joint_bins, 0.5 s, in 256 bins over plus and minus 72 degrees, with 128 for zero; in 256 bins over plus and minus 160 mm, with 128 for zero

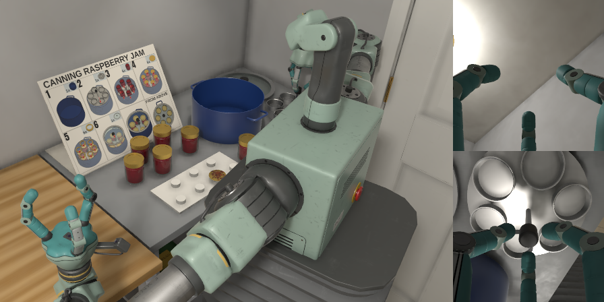R joints 97 84 -102 58 -120 105 -33, 347 -725 114, 0 0 -100, -90 43 0, 35, tips 0 -26 147, 22 13 146, -22 13 147. L joints 39 76 -75 122 -1 149 -27, 301 390 395, 0 0 100, 11 -99 0, 72, tips 0 43 147, 38 -22 147, -39 -22 147. Torso joints 381. Base. Camera -213 763 926, 40 -71 -58, -85 -53 6

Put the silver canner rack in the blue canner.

124 128 128 128 132 123 130 63 128 128 128 128 128 128 128 128 128 128 128 128 128 128 128 128 129 128 128 128 128 128 128 128 128 128 128 128 128 128
